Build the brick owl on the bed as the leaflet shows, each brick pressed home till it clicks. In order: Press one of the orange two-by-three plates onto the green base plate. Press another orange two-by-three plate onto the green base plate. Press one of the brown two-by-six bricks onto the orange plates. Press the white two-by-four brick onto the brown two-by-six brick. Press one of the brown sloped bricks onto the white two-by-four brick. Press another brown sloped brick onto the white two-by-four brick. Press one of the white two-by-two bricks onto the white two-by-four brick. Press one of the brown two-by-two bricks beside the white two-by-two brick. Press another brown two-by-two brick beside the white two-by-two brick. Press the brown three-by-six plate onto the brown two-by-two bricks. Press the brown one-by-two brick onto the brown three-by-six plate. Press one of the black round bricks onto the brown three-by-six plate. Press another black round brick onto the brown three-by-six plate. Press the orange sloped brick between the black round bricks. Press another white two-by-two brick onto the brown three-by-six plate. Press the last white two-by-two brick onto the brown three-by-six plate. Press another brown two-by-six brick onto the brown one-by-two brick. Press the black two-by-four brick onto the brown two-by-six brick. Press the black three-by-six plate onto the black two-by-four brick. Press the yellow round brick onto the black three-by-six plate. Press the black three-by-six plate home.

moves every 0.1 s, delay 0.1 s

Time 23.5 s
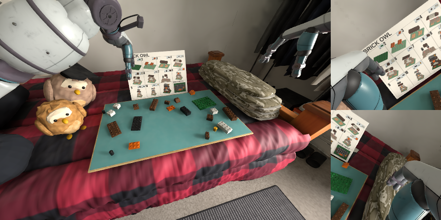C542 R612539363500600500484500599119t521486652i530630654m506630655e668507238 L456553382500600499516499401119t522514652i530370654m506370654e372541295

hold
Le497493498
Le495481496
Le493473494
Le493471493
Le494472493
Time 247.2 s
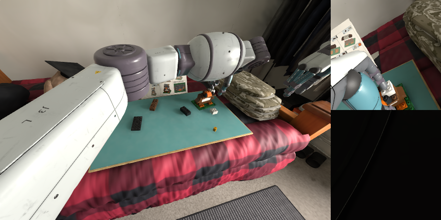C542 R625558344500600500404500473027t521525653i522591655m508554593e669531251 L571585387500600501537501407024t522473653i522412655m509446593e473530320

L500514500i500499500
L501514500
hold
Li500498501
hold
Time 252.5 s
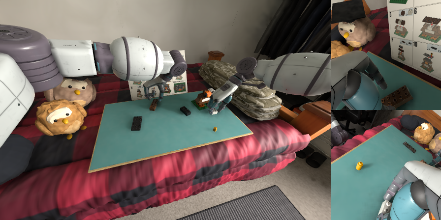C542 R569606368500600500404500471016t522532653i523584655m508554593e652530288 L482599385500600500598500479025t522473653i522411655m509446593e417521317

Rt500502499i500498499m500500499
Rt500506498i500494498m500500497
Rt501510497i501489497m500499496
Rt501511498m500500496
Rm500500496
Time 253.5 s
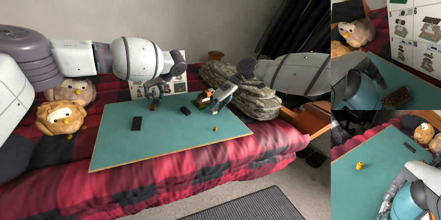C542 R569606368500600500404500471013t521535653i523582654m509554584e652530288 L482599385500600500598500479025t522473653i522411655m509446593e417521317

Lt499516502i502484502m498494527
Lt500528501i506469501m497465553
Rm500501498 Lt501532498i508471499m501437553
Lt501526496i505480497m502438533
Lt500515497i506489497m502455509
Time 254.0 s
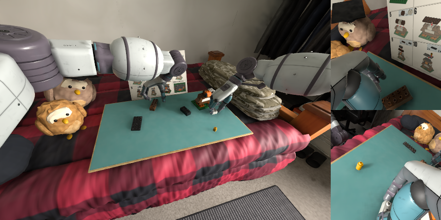C542 R569606368500600500404500471013t521535653i523582654m509555580e652530288 L482599385500600500598500479093t522504654i529378656m507402651e417521317

Lm501479500
Lm500490500
hold
R500499500 Lt500498500i500499499m500503500
R500494500 Lt500495502i500503500m500508500
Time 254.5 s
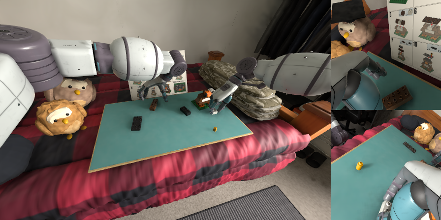C542 R569606368500600500404500471013t521535653i523582654m509555579e652530288 L482599385500600500598500479119t521514652i533374655m509370655e417521317

R500487500 Lt500492502i500506500m500511500
R500477500 Lt500490501i501506499m500511500
R499468500500501500500 Lt500489500m500511500
R497458502500505500500 Lt500490500i500505499m500511500
R496454504500508500500 Lt500491499i500507499m500511500
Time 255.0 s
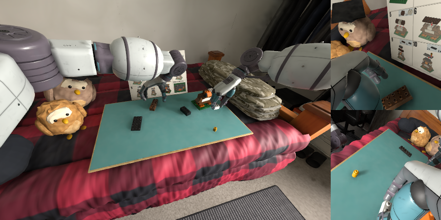C542 R569594368500600500404500473013t521535653i523582654m509555579e652527286 L482599385500600500598500479095t522500653i534384655m509386654e417521317

R494460507500512500500 Lt500490500i500509500m500511500
R492470509499516500500 Lt500489500i500510500m500511500
R491480510499518500500e503497495 Lt500489500i500510500m500511500
R491486509500518500500 Lt500490500i500511500m500511500
R491491508501518500500 Lt500490500i500511500m500505500
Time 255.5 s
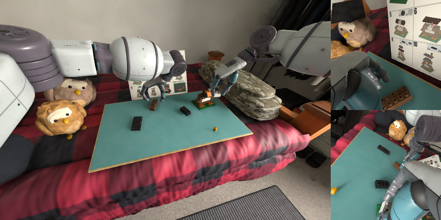C542 R565577372500600499400500500013t521535653i523582654m509555579e653522284 L482599385500600500598500479064t522485653i534398655m509403655e417521317

R491492509501518500500 Lt500491500i500505500m500504500
R491494509501518500500 Lt500498500i500505500
R491496509501518500500 Lt500498500i500503500
R492497509501518501500 Lt500498500m500502500
R492497508501518501500 Lt501488498i500507499m500506499
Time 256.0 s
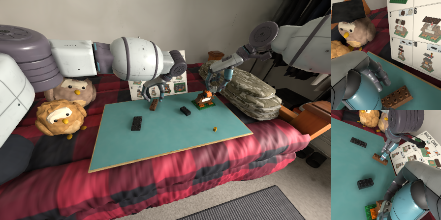C542 R561574377501600500406501533013t521535653i523582654m509555579e654520282 L482599385500600500598500479048t522477653i534408655m509409654e417521317

R492498508501518500500 Lt500498500i500501500m501500500
R491499509501518500500
R491500509501518500500 Lt499505501
R491500509501518500500e497495503 Lm500499500
R491501509501518500500e496497505
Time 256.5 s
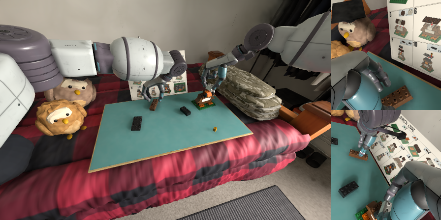C542 R556573382500600500422500563013t521535653i523582654m509555579e653516282 L482599385500600500598500479044t521474653i534410655m509409654e417521317

R491502509501518500500
R491504509501518499500
R491506508500517499500
R492508507500515500500
R494510506501513500500
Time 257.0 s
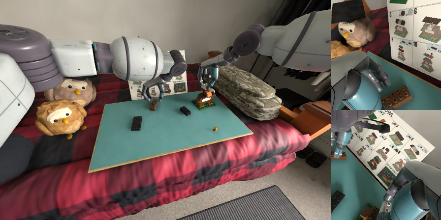C542 R551575386500600499447501585013t521535653i523582654m509555579e650513286 L482599385500600500598500479044t521475653i534410655m509409654e417521317

R496510504501508499500
R498510502501504499500
R499507501500502500500
R500503500
hold
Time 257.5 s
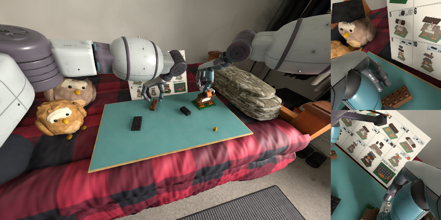C542 R550579388500600500457500590013t521535653i523582654m509555579e648512289 L482599385500600500598500479044t521475653i534410655m509409654e417521317

hold
R498502499501501499500
R496504499501503499500
R497508499
R499511500
R501511500
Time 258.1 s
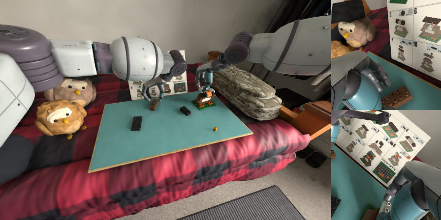C542 R549581388501600500459500591013t521535653i523582654m509555579e647512290 L482599385500600500598500479044t521475653i534410655m509409654e417521317

R501509500
R502507499
R503505499
R502504499
R501504500
